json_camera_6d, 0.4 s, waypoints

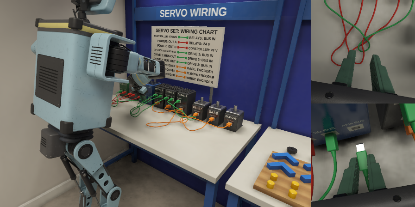R -86 -30 1551, 30 69 66, 76 25 -60, 15. L -324 -190 1521, 20 83 52, 66 27 -70, 25. Base. Camera 566, 2 -94 -34
{"right": {"position": [-0.086, -0.030, 1.551], "rotation": [0.572, -0.683, 0.453, 0.765, 0.245, -0.596], "gripper": 0.015}, "left": {"position": [-0.324, -0.190, 1.521], "rotation": [0.722, -0.486, 0.493, 0.661, 0.273, -0.699], "gripper": 0.025}, "base": [0.000, 0.000, 0.000]}

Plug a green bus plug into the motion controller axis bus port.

{"right": {"position": [-0.082, -0.030, 1.556], "rotation": [0.566, -0.688, 0.454, 0.766, 0.235, -0.599], "gripper": 0.000}, "left": {"position": [-0.324, -0.190, 1.521], "rotation": [0.722, -0.486, 0.493, 0.661, 0.273, -0.699], "gripper": 0.025}, "base": [0.000, 0.000, 0.000]}
